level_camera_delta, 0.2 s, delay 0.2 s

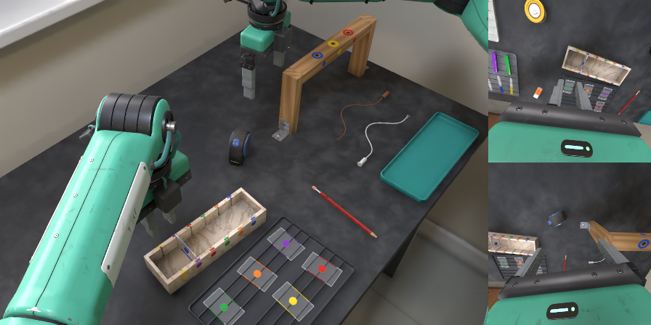R 39 562 724, 0 100 0, 51 0 86, 110. L -131 583 389, 1 100 -1, 64 0 77, 24. Camera 776, 0 75 66, 100 0 0

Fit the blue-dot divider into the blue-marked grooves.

R500500500500500500500 L519569544500513500501
